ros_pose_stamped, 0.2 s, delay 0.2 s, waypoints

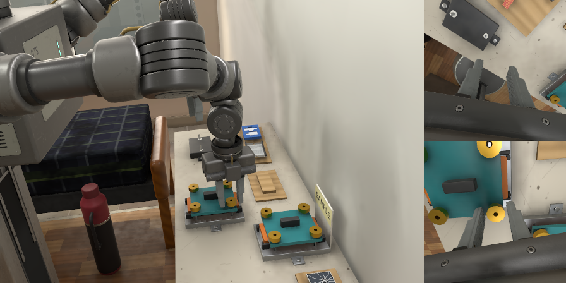R 515 -127 60, 0 3 -100, 98 20 0, 33. L 441 179 152, 0 0 -100, 42 -91 0, 36. Camera 491 -902 592, -1 90 -44, 100 -3 -8
right_pose: {position: {x: 0.5149, y: -0.1273, z: 0.0599}, orientation: {x: -0.632, y: -0.774, z: -0.009, w: 0.011}}
right_gripper: {position: 0.0331}
left_pose: {position: {x: 0.4410, y: 0.1794, z: 0.1522}, orientation: {x: 0.977, y: 0.214, z: 0.002, w: 0.001}}
left_gripper: {position: 0.0360}

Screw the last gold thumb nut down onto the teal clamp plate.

right_pose: {position: {x: 0.5153, y: -0.1282, z: 0.0603}, orientation: {x: -0.197, y: -0.980, z: -0.002, w: 0.005}}
left_pose: {position: {x: 0.4409, y: 0.1797, z: 0.1524}, orientation: {x: 0.977, y: 0.212, z: 0.002, w: 0.002}}
